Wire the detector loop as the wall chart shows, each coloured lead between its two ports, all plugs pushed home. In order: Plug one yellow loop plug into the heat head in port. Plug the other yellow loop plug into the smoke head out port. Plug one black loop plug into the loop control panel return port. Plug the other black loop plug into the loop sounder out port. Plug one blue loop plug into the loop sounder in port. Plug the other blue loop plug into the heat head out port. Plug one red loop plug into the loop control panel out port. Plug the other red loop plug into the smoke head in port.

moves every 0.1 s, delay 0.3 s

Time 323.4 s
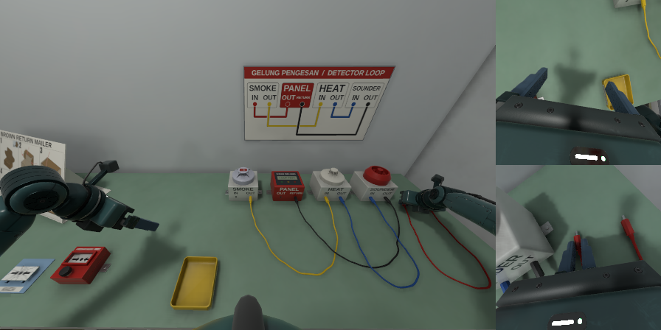C535 R664634372524577560592500462012e618562278 L427594320519589541591500458110e378583245 E500535

R499488500e507486497
R496475500
R484468497
R469468495500499500500
R456478492500498500500
R445489491500496500500
R440497491500495500500
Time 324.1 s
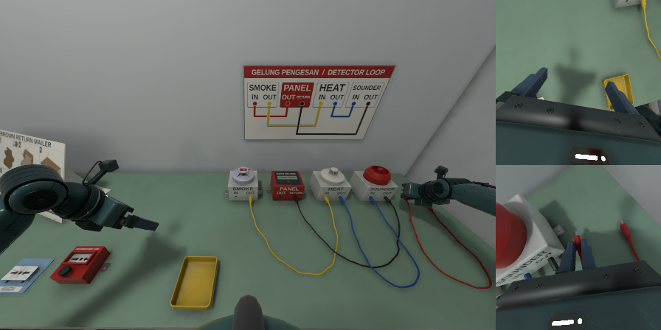C535 R659623371525576560592500462012e623553274 L427594320519589541591500458110e378582245 E500535

R436499491500493500500
R438499491500492500500
R439500491499493501500e500497501
R438500491499493501500
R437499491500492500500
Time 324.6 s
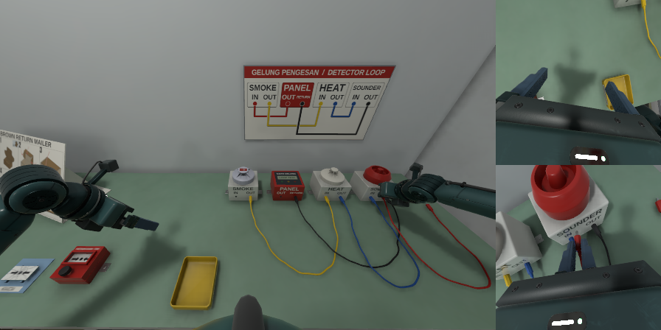C535 R628618366519576562596500470012e629545264 L427594320519589541591500458110e378582245 E500535

R438500490500493500500
R439501490500493500500
R438500491500492500500e489501521
R439500491500493500500
R438499491500493500500
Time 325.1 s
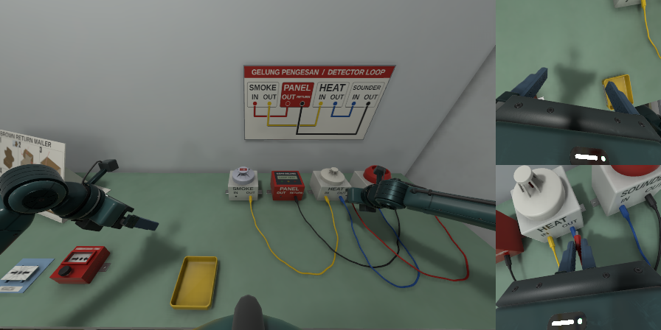C535 R597617360512577563598500482012e628546267 L427594320519589541591500458110e378582245 E500535

R438500490500493500500
R438500490500494501500e477504530
R439500491499495501500
R439502493
R441507497500498500500e459512534
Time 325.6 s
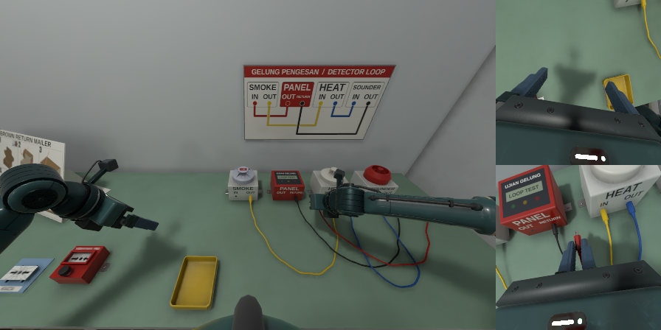C535 R560617354502576564600500497012e620548280 L427593320519589541591500458110e378582245 E500535

R459515509e464511526
R480523520
R493523523
R499517520
R501508513
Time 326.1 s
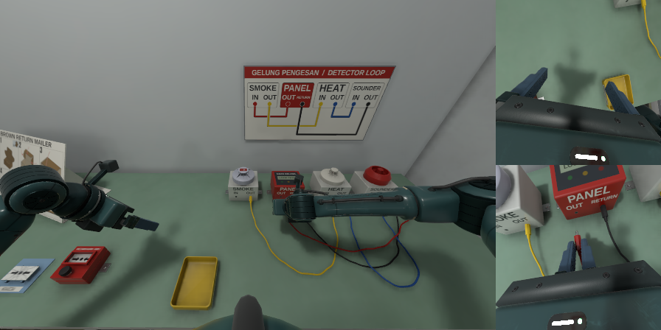C535 R532622354500577564600500501012e601553297 L427594320519589542591500458110e378582245 E500535

hold
hold
R501500500
hold
hold
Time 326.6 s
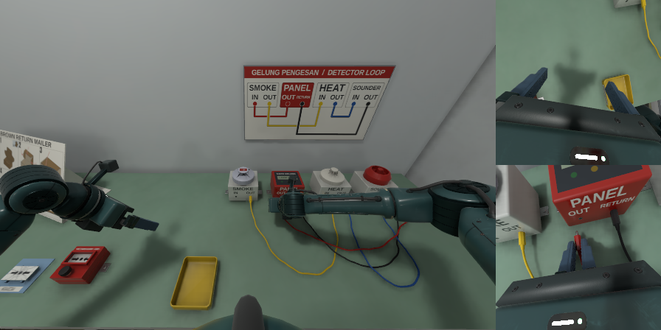C535 R531628361499577564600500501012e596557300 L427594320519589542591500458110e378582245 E500535

hold
R506500506
R510500512
R508499514
R503499511
R500500510
R499500509
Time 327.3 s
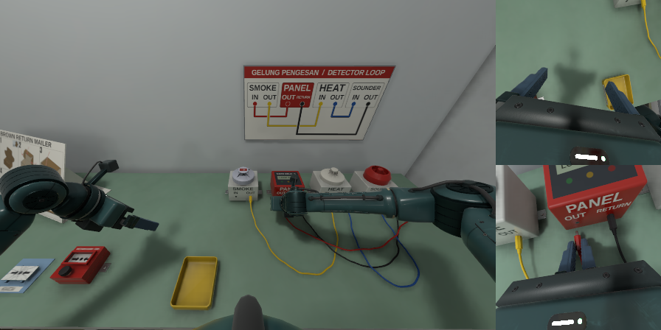C535 R533628364499577564600500501012e597557299 L427594320519589542591500458110e378582245 E500535

R500500509
R500500511
R500500513
R500499515e494497504
R500499512
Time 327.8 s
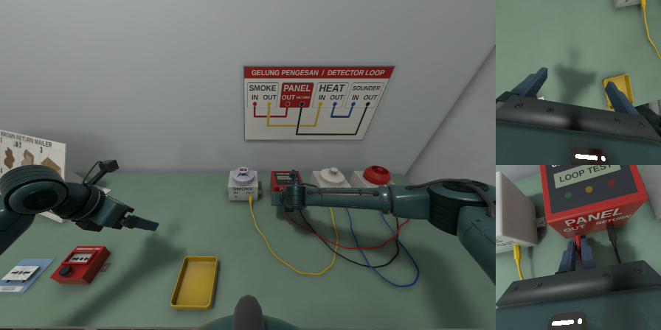C535 R534628369499577564600500501012e595557300 L427594321519589542591500458110e378583245 E500535

hold
hold
R500498505
R500498500
R500499499
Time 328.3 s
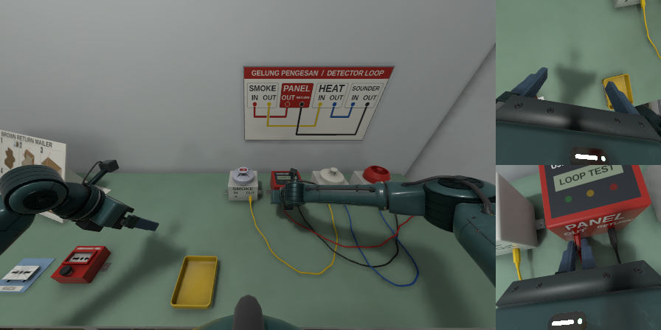C535 R534629371499578562600500501012e593556302 L427594321519589542591500458110e378583246 E500535

R500499499
hold
hold
R500499499500500500518
hold
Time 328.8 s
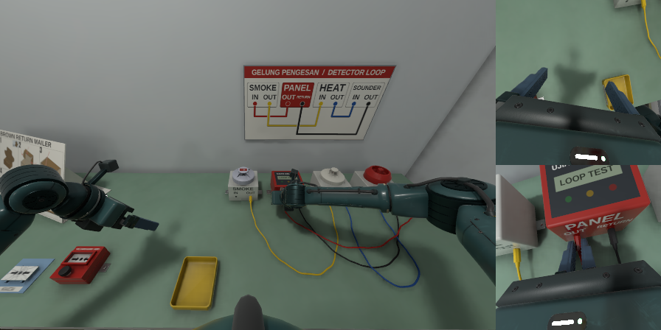C535 R534628370499577564600500501012e595556300 L427594320519589541591500458110e378582245 E500535

hold
hold
hold
hold
R501496496
R502487489
